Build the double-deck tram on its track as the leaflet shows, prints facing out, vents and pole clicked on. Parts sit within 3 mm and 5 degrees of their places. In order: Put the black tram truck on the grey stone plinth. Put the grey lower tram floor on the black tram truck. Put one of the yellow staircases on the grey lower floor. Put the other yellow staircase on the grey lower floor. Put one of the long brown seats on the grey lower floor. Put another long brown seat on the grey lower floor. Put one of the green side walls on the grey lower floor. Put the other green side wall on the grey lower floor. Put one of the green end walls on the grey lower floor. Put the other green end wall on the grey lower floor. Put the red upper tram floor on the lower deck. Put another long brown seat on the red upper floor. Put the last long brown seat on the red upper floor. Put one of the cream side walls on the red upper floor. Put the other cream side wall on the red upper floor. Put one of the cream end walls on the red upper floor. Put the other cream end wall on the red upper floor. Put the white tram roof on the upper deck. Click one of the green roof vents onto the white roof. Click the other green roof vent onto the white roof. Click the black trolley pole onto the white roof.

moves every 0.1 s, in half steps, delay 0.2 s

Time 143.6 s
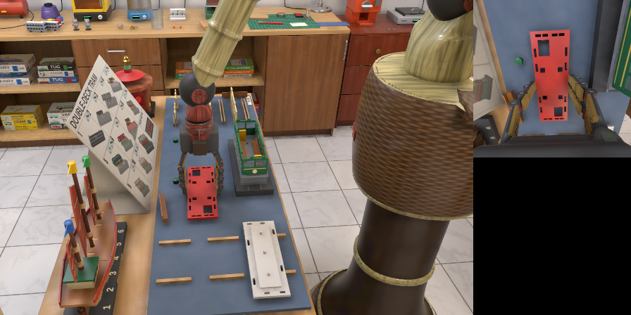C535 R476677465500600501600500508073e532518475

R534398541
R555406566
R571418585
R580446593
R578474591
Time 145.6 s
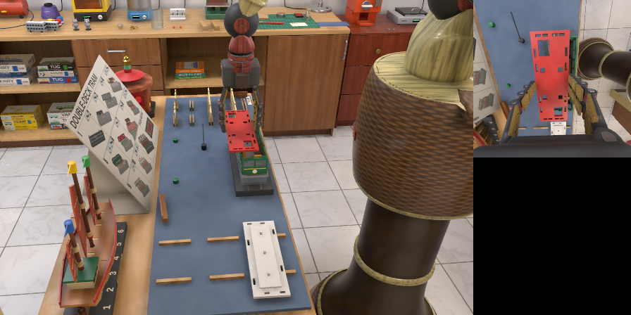C535 R501648495501600501600499509073e554488493

R524500505
R530504505
R530508503
R526512503
R516514501
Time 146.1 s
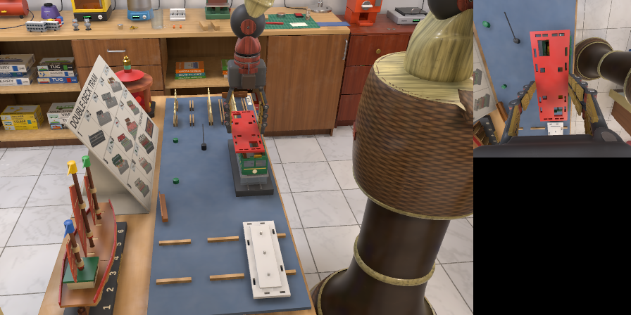C535 R505649495500600501600500509073e556488493

R506512502
R502508502
R502504502
R504504502
R504506502
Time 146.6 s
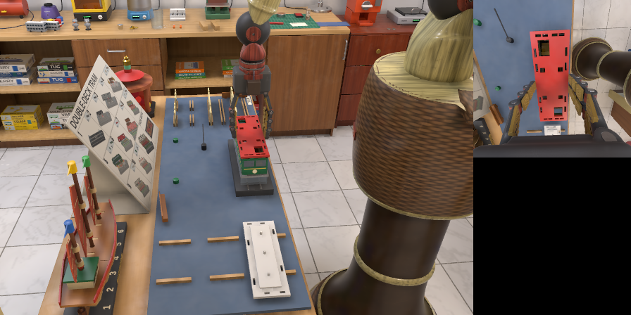C535 R508653495501600501600499509073e555490494

R502506502
hold
hold
hold
R502496502
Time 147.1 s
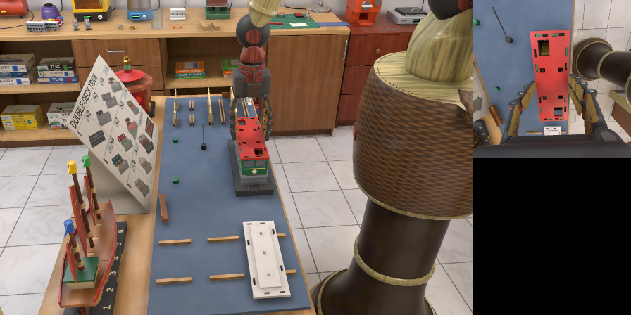C535 R508655495500600501600499509073e554491494

hold
hold
hold
R502498502500500500511
hold
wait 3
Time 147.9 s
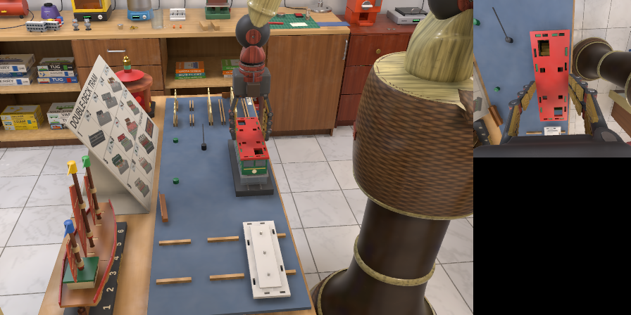C535 R508655495501600501600499509073e554491494

hold
R504490500
R504476500
R500468498500500500460
R492474492500500500460
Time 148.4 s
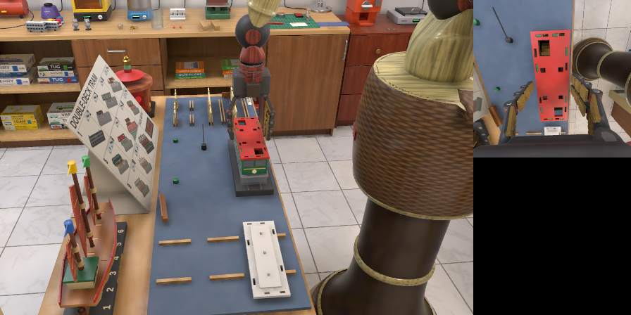C535 R508654495501600501600499509084e554491494

R475484477500498500460
R448492456
R423496435500496500500
R407498420498494500460
R402500414498494502460
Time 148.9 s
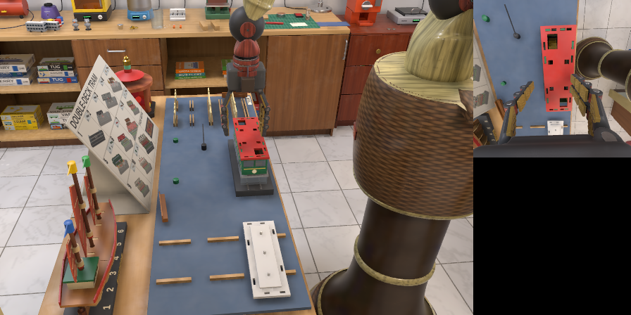C535 R502649490501600501600499509082e554489490

R400502412498494502462
R400514412498494502500
R400538412498494502500
R405564416498494502500
R411578423498494502500
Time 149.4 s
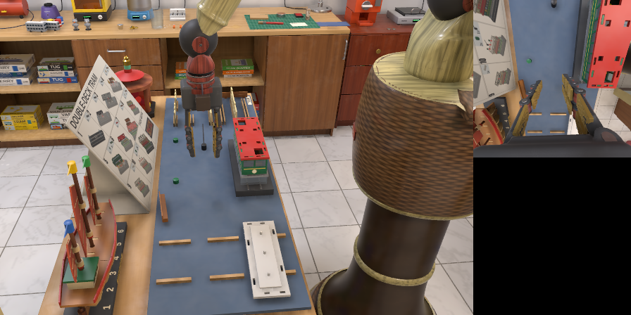C535 R475651467501600501599499515042e541501478

R428572439498494504500
R454550460
R479524481
R496506496
hold
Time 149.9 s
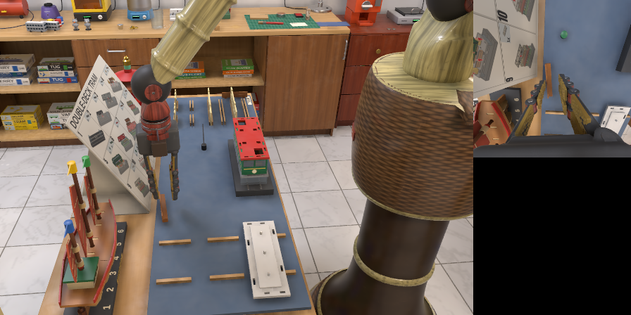C535 R454668450502600501598498520030e527525467

hold
hold
R500504500500498500500
R502510500
R504520502
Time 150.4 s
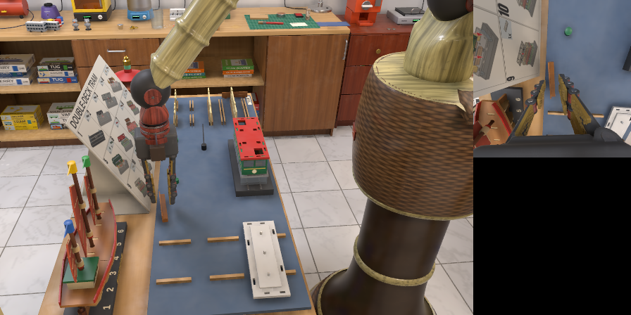C535 R453671448500600501598500520030e526527467

R504528504
R504524504
R502514502500500500470
hold
R504500502
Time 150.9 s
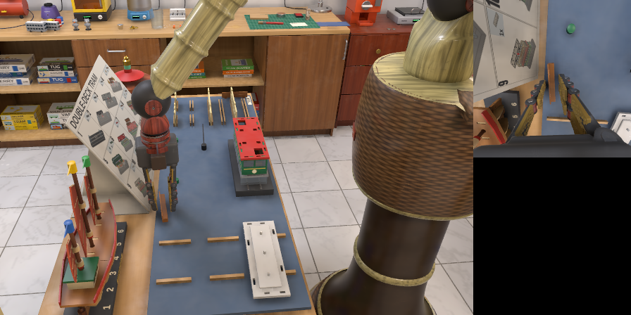C535 R453677448500600501598499520030e525532466

hold
hold
hold
hold
hold
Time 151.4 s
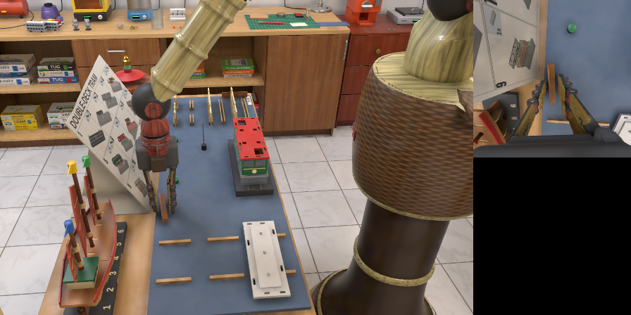C535 R453678448500600501598499520026e524533466

hold
hold
hold
R502480500
R504460502
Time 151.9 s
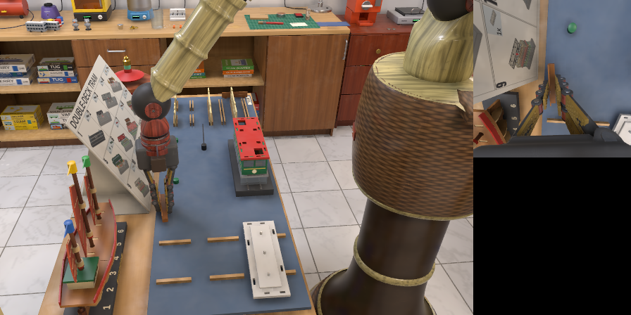C535 R453678448500600501598499520013e524533466

R510430510
R523408521500502500500
R544394540500504500500
R566396561500504498500
R583408581500506498500
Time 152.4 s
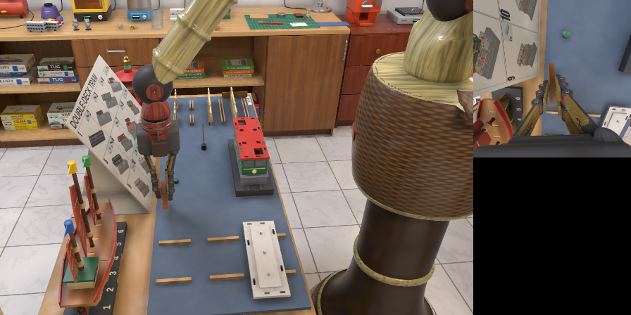C535 R454668449500600501598500520013e529521468

R594428590500506498500
R600458594500508496500
R600484594502508496500
R598498594502508498500
R598498592502506498500
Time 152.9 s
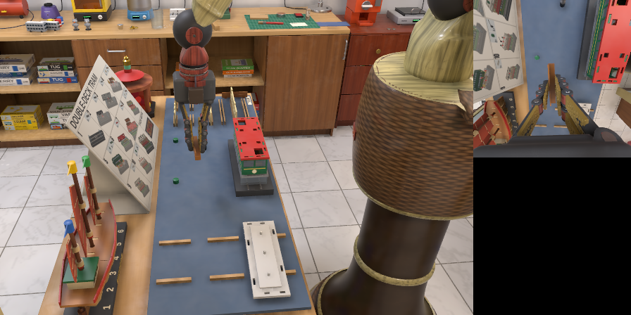C535 R476645470499600500599501515013e545496480

R591496582500506498500
R579498571
R554498550502504498500
R529500529
R512502512
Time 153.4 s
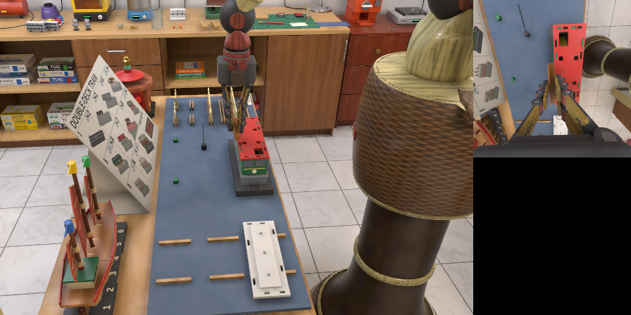C535 R498645490499600499600501509013e556486492

R506504504
R502502502
R502500504
R504498504
R504498502
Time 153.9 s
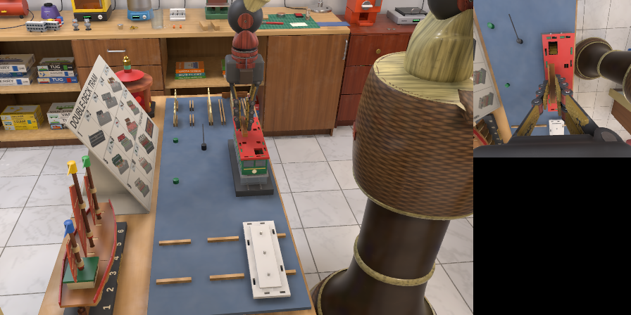C535 R503646495501600501600499508013e557486493

hold
hold
hold
R502504502
R502512502
R502518502
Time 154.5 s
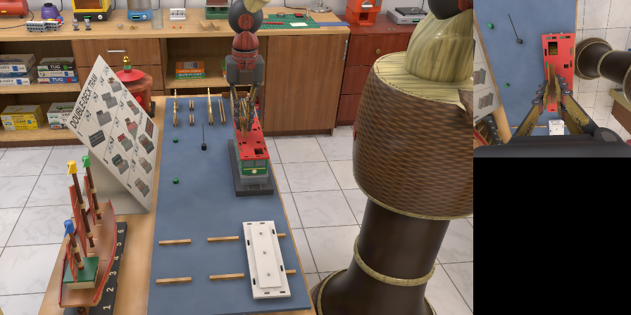C535 R503646495501600501600499508013e557486493

R502518500
R502514500
R504512502
R504508502
R504506502
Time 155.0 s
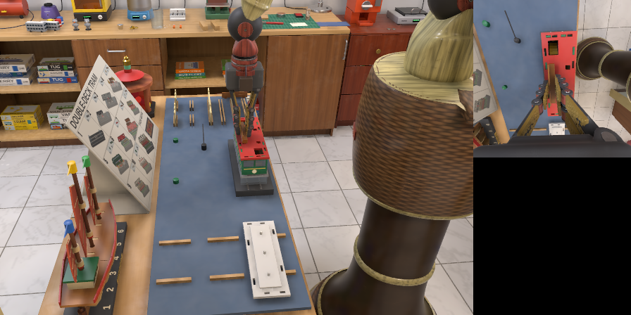C535 R503651495501600501600499508013e554490493

R502502502
hold
hold
R502496502
hold
